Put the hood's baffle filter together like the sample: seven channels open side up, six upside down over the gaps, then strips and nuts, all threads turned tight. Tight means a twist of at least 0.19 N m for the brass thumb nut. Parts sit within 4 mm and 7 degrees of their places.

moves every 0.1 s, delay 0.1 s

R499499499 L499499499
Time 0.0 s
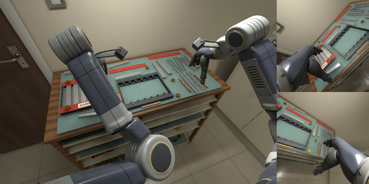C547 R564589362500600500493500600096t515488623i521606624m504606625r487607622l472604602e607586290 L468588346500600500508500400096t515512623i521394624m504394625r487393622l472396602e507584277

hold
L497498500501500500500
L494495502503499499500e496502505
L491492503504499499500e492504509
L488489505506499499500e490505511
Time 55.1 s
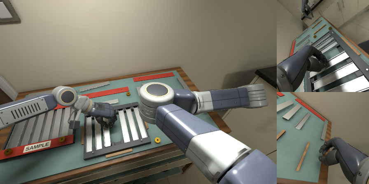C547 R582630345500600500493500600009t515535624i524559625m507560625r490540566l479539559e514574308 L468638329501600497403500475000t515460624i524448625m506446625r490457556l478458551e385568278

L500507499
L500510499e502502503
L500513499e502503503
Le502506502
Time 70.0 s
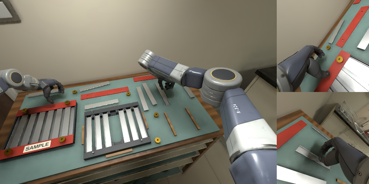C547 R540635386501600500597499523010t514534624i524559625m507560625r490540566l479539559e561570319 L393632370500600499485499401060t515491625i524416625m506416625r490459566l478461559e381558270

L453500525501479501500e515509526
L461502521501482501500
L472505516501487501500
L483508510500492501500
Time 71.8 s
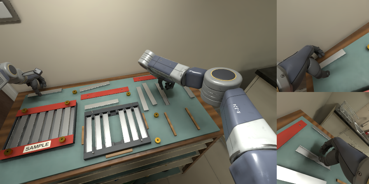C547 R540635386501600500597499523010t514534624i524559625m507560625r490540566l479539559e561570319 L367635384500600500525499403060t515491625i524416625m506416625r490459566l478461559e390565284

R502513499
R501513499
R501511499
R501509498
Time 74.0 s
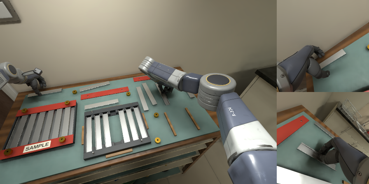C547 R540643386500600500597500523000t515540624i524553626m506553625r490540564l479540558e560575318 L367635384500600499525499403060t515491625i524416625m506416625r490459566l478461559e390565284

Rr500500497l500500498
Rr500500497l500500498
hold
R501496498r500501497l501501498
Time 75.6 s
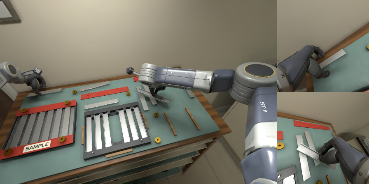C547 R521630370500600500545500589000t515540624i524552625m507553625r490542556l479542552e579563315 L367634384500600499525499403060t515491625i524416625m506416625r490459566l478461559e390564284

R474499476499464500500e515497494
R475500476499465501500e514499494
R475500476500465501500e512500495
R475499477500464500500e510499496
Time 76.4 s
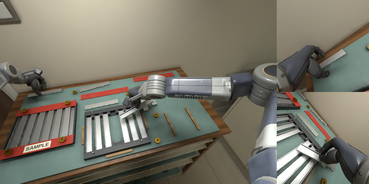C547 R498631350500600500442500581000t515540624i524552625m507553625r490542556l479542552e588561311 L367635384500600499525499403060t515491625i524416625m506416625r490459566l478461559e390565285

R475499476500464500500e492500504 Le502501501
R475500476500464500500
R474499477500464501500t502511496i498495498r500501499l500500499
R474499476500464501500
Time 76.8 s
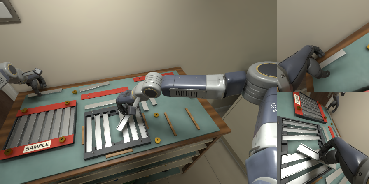C547 R486631340501600500408500539000t515540624i524552625m507553625r490542556l479542552e585561312 L367635384500600500525499403060t515491625i524416625m506416625r490459566l478461559e390565285

R476500476500465500500
R479499479500468500500e476519507
R482500482500473500500e476514506
R487504487500481500500e481512504
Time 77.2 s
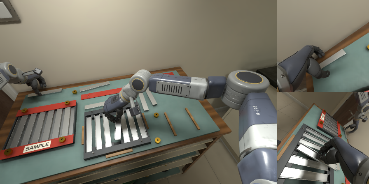C547 R475631331500600500400500491000t515540624i524553626m507553625r490543556l478542551e577570315 L367635384500600499525499403060t515491625i524416625m506416625r490459566l478461559e390565284

R493509491500489500500e487511502
R498511496500495501500e494509500
R500510498e498508499
R502506499
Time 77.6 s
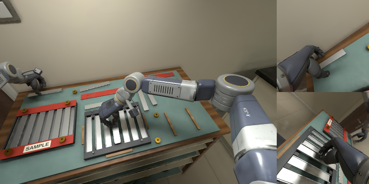C547 R472635328500600500403499476000t515540624i524553626m507553625r490543556l478542551e571574316 L367635384500600500525499403060t515491625i524416625m506416625r490459566l478461559e390565284

hold
R501499499
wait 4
R502499500
hold
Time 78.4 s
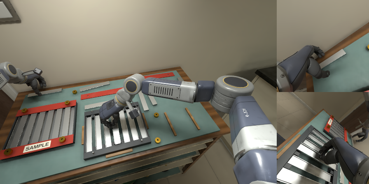C547 R472636328499600500403499476000t515540624i524553626m507553625r490543556l478542551e571575316 L367635384500600499525499403060t515491625i524416625m506416625r490459566l478461559e390565284

hold
hold
R500502499500500498500 L501500499t500492500i500508500m500508500
R499504500500501497500 L501502500t500489500i500511500m500511500
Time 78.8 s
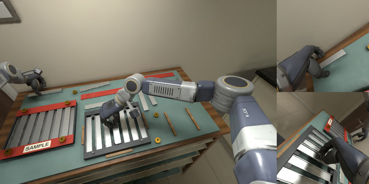C547 R472636328500600500403500476000t515540624i524553626m507553625r490543556l478542551e571575316 L367635384500600500525499403059t515490625i524416626m506416625r490459566l478461559e390565284

R499505500500501498500 L501503501500499500500t500499500i500501500m500501500
R500505499500500499500 L500502501t501495499i500502499m500503499r500500499l501500499
R501506499 L501502501t500498500i500504500m500503500r500500501l501500500
R502507499 L501502501t500496500i500505500m500505500
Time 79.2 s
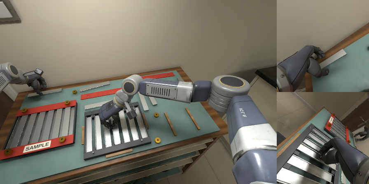C547 R472638328503600499403503476000t515540624i524553626m507553625r490543556l478542551e569575317 L367637385500600499525499403044t515482624i524424625m506424625r490459565l479461559e391566286

R501507499 L501502501t500498500i500501500m500501500r500500501
R501505499 L501503501t501492498i500503499m500503499r500500498l500500499
R501502499 L501508500501499501500t500498500i500501500m500501500r500501500l500500501
L501513499t500496500i500503500m500503500r500500499l500500499
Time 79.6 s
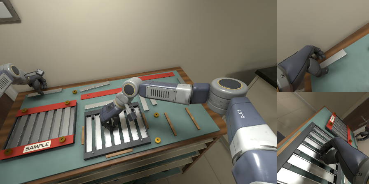C547 R472641329503600499403503476000t515540624i524553626m507553625r490543556l478542551e568577316 L367639386500600500526499403034t515476624i524428625m506428625r490459565l479461559e393568287

R501500499 L501511498500500500500t499503501i500499501m500499501r500500501l500500501
L502507499i500499500
Lt500503500
hold
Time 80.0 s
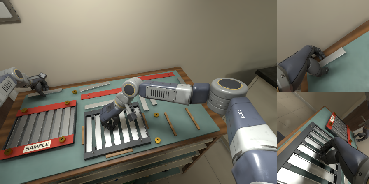C547 R472641329503600499403503476000t515540624i524553626m507553625r490543556l478542551e569577316 L367643386500600500526500403036t515478624i524428625m506428626r490460566l479461560e394572288

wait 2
R502500499t500505498i500498499m500498499 Lt500495500i500504500m500506500
R503499499t500501500i500499500m500500501
R503494499t500499500i500502500m500502500 Lt500495500i500504500m500506499
R502489499t500497500i500502500m500503500 Lt500496500i500504500m500506499
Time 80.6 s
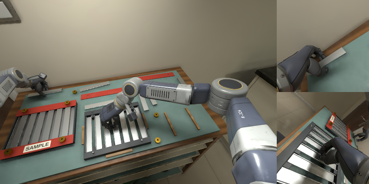C547 R472641329503600499403502476000t515540624i524554626m507554625r490543556l478542551e569577316 L367643386500600500526500403029t515476624i524431625m506432626r490460566l479461560e394572288

R504482502m500502499e501488502 Lt500496500i500504500m500505500
R507477506t500499500i500503500r500500501l500500501 Lt500501500i500504500m500499500
R513481514r500499504l500499504 Li500504500m500499500
R519489522t500499500m500501500r500497505l501497504 Lt500496499i499500500m500503499
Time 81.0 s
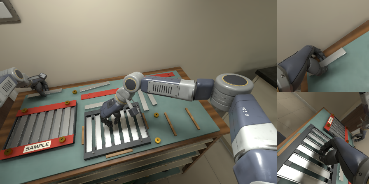C547 R474634330503600500403503476004t515537624i524556626m507556625r490543556l478542551e570573317 L367643386500600500526500403024t515474625i524435625m506435626r490460566l479461560e394572288

R527495532500500501500r500498506l500499504 L501494498t501490498i499501499m500505499r500500498l500500498
R533498538r500500504l500500503e511504496 L502488498t501486497i499503499m500507498r500500497l501500497
R536499541r500500504l500500503e508502497 L504478497500501500500i500505499r500500497
R536499542501500501500r500500502e503502499 L508472494500504500500r500500497l501499497e491480492
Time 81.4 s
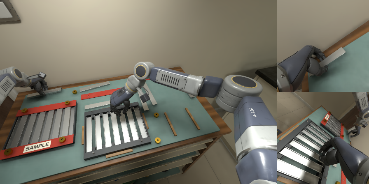C547 R485632343502600499403502476006t515536624i524558626m507557625r490540563l478540556e575574315 L367642386500600500526500403022t515472624i523435625m507436626r490460564l479461558e393570288

R535500541r500500502l501500502e499501500 L516474487500508500500r500500497
R535500540r500500502 L526480479500513500500r500500497l500500498
R531501535l501500501 L537489471500519500500r500500497l500500498
R525504529500500500500 L546496466500524500500
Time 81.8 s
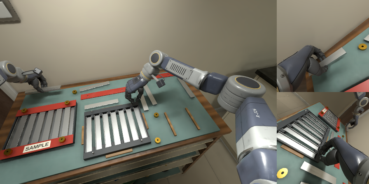C547 R500631362501600500403501476006t515536624i524558626m507557625r490540565l479540559e576574315 L373631381500600500514500401022t515472624i524435625m507436626r490460561l479460555e386561280

R517507520 L551499463500527499500r500499497l500499498e485498471
R510509511 L552498462500528499500
R506505504 L553499461500528499500
R503501500 L554499461500528499500r499499499l500499499e492509479
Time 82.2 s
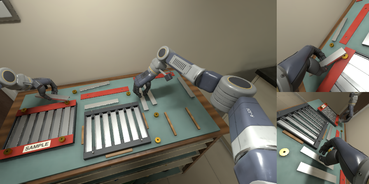C547 R508634372500600500403500476006t515536624i524558626m507557625r490540566l479539559e571575316 L393630366499600500476500403022t515472624i524435625m507436626r490459558l479459552e379558266

Re497497500 L553499461500528500500e495507485
L553499462500528500500e496507489
L553500462500528499500r500499499l500500499e498509494
L553499462500528499500e500508499
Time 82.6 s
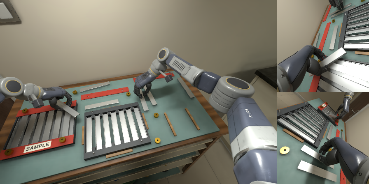C547 R508636372501600500403501476006t515536624i524558626m507557625r490540566l479539559e571576316 L416631349499600500439500421022t515472624i524435625m507436626r490458557l478458552e376561257

L553499462500528499500e501508503
L551499463500527499500e502506507
L546499466499525500500
L539499471499521500500
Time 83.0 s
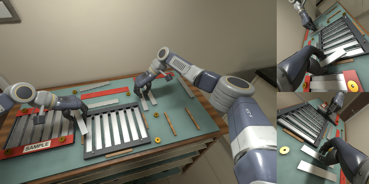C547 R508635372501600500403501476006t515536624i524558626m507557625r490540566l479539559e571576316 L438630332500600501412500453022t515472624i524435625m507436626r490458556l478459551e375563257

L528504480500514499500
L517508487500509499500
R500499499 L508510493
L503510497
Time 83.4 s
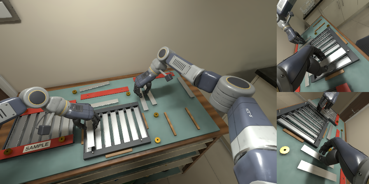C547 R508635372501600500403501476006t515536624i524558626m507557625r490540566l479539559e571576316 L450632323500600501403500475022t515472624i524435625m507436626r490458556l478459551e376566260

L501506499
hold
hold
hold
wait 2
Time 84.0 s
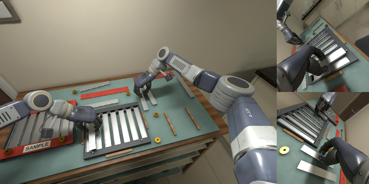C547 R508635372501600500403501476006t515536624i524558626m507557625r490540566l479539559e571575316 L451635322500600500403500475022t515472624i524435625m507436626r490458556l478459551e377568260

R500500498 L500500500
Le501498503
hold
hold
hold
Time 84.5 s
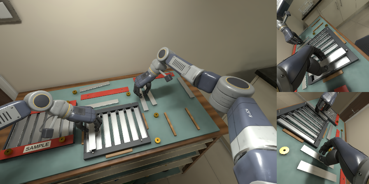C547 R508635372501600500403501476006t515536624i524558626m507557625r490540566l479539559e571576316 L451636323500600500403500475022t515472624i524435625m507436626r490458556l478459551e377567261

R500500500t500495500i500504499m499505500 L500503501501502500500
R500501502t500487500i500513499m499513500 L500507504501503500500
R500502502500500501500t500485500i500515500m500515500 L500507503501502500500
R500502502 L500506501
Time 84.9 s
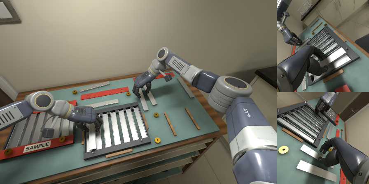C547 R508636373501600500403501476023t515528624i524566625m506566625r490540566l479539559e570576316 L451638324500600501402501478022t515472624i524435625m507436626r490458556l478459551e377569262

R500502501 L501507499
R500502501i500501500 L501507498t500490497i499505498m499507497r500499500
R500503502 L501504499
R501504502
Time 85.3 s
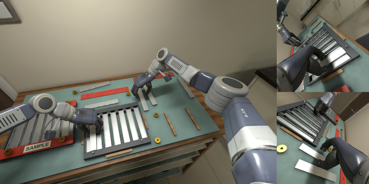C547 R508637374500600500403500476038t515520624i524573625m507573625r490540566l479539559e567577317 L451641324500600502402501478022t515472624i524435625m506436625r490457556l478459551e378572262

R500508501 L501500499
R501511500
R501511499
R501508498
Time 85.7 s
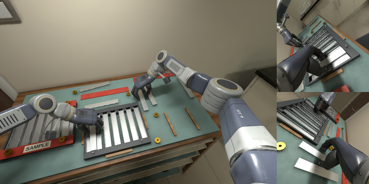C547 R508641375500600500403500477038t515520624i524573625m507573625r490540566l479539559e565578317 L451641324500600502402501478022t515473624i523436625m506436625r490457556l478459551e378572262

R500505498
R501503498
R501502498
hold
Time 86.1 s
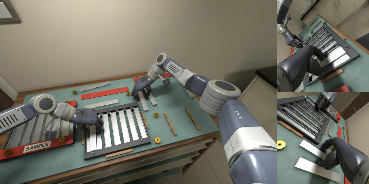C547 R508644375500600500403500476038t515520624i524573625m507573625r490540566l479539559e564580317 L451641324500600502402501478022t515473624i523436625m506436625r490457556l478459551e378572262

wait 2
Rt500505500i500495500m500496500 Lt500494499i500502500m500503499
Lt500501500i500501500m500501500
Ri500495500m500496500 Lt500502500i500499500m500499500
Rt500503500i500495500m500496500 Lt500502500i500497500m500497500
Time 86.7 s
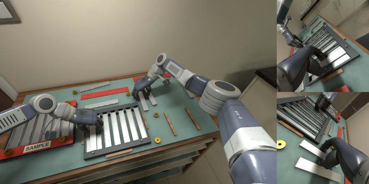C547 R508644375500600500403500477031t515524624i524569625m507570625r490540566l479539559e564580317 L451641324500600502402501478023t515474624i523435625m506436625r490457556l478459551e378572262

Rt500503500i500495500m500496500 Lt500503500i500495500m500496500
Rt500503500i500495500m500496500 Lt500505500i500494500m500493500r500501502l500501501
Rt500499500i500499500m500496500 Lt500504500m500494500r500500504l501503503
Rm500496500 Lt500502500i500497500r500501504l501502505
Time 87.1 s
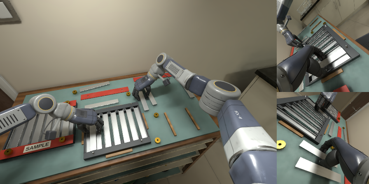C547 R508644375500600500403500476024t515526624i524565626m506566625r490540566l479539559e564580317 L451641324500600502402501478032t515478624i523430625m506431625r490457556l478459551e378572262

Rt500502500i499498500m500501500 Lm500498500
Rt501508499i499496499m500500499r500500499l500500499 Lr500503504
Rt501512498i499494499m500498499r500500497l500500497 Lm500498500r500502504l500500502
Rt501512497i499493498m499495498 Lt500502500r500501505
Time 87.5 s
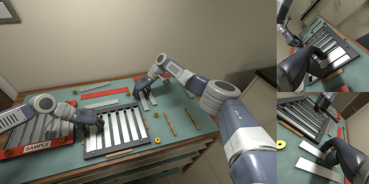C547 R508644375500600500403500476023t515526624i524564626m507565625r490540566l479539559e564580317 L451641324500600502402501478036t515479624i523428625m506428625r490459561l479461556e378572262

Rt501512497i499492498m499494498r500500497l501500497 L500499499r500500502l500500502
Rr500500497 L500498499m500497501r500500502
Rr500500497l501501498 L500495499l501500502
Rm500495499r500500497l500501498 L501491499t500503501
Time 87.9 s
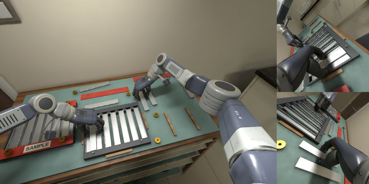C547 R508644375500600500403500477021t515527624i524563626m506564625r490540562l479539555e564580317 L451641324500600502402501478036t515479624i523427625m506427625r490460566l478461558e378572262

L501486501500499500500m500501500e500491503
Rr500501497l500500498 L500480504500497500500t501500500e500485504
R501496499 L498480512500492500500t500498500
R501492499 L496487522500485500500
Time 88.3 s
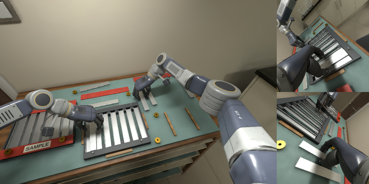C547 R508644375500600500403500476021t515527624i524563626m506564625r490540559l479540553e564580317 L450635325500600502403501476040t515481625i523427625m506426626r490460567l479461559e377567262

R500484497r500501498l500501499 L494494532500478500500
R500476494 L492498542500472500500
R499473488e518487499 L490500548500467501500e511477527
R497477479r499502499l500501499e524489497 L490500551500465501500e516470533
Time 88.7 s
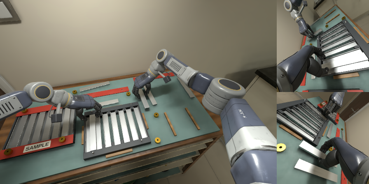C547 R507637374500600500403500476021t515527624i524563626m506564625r490542556l478541551e567577317 L448632339500600501415501447038t515479625i523427625m506426626r490460567l479461559e379563266

R495486468e528496493 L490499552500465500500e522470535
R493493458e530501490 L490499552500465500500
R491498451e529503488 L490499552500465501500
R490499448500499501500e526502488 L490499552501465501500
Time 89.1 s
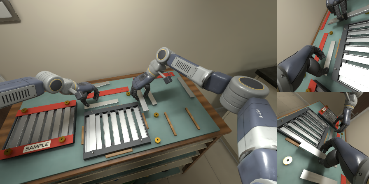C547 R505630362500600500403500477021t515527624i524563626m506564625r490543556l478542551e580574313 L443632362500600499453499412038t515479625i523427625m506426626r490460567l479461559e388550281

R491499451 L489499552501465501500
R492499457 L489499551501465501500
R494502467 L490500547501468501500
R496507478e504503497 L491503541500472501500
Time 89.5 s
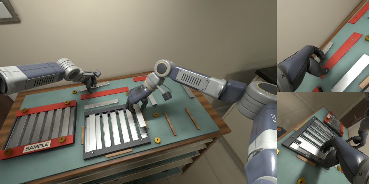C547 R500631341500600501403500476021t515527624i524563626m506564625r490543556l478542551e590575309 L439631385500600500503500400037t515479625i523427625m506426626r490460567l479461559e404546296

R497510487e500504499 L494506530500479501500
R499511494e499505500 L496509518500486501500e521523514
R500508497 L497509508500492501500e511520506
hold
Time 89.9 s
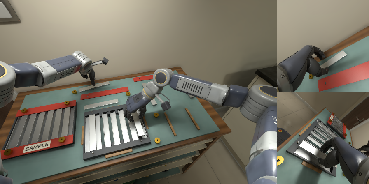C547 R499635335499600500403500476021t515527624i524563626m506564625r490543556l478542551e591577307 L436634399500600499535499406037t515479625i523427625m506426626r490460567l479461559e417554305

R500500499 L500500499
hold
hold
R499503500501501499500 L500505498501500500500
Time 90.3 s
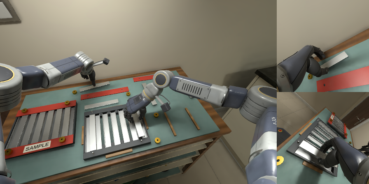C547 R499636335499600500403500476021t515527624i524563626m506564625r490543556l478542551e591577307 L436635400500600499538500407037t515479625i523427625m506426626r490460567l479461559e418557306

R497506501502502497500 L500510498
R497506500 L500513498
R499505499 L500513499
R501507499 L500511498
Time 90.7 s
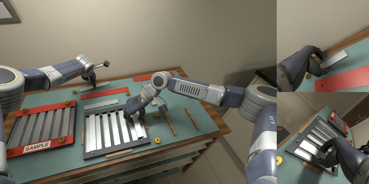C547 R498638336502600502403502478021t515527624i524563626m506564625r490543556l478542551e590577308 L436639400500600500538500407037t515479625i523427625m506426626r490460567l479461559e418559306

R501508499 L500508498
R500505499 L500505498
L500504499
hold
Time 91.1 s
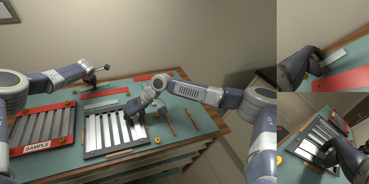C547 R498640336502600502403502478021t514527624i524563626m506564625r490543556l478542551e589579308 L436643400500600500538500407037t515479625i523427625m506426626r490460567l479461559e419562307

L501500499
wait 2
R501500499
R501497499 L500500499
R500493499 Lt501501499
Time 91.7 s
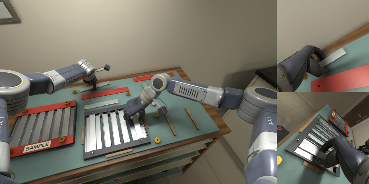C547 R498640336502600502403502477021t514527624i524563626m506564625r490543556l478542551e589579308 L436644400500600500538500407037t514479625i523427625m506427625r490460567l479461559e419562307

R500488499
R500488499
R500492499
R500496499 Lt500500501
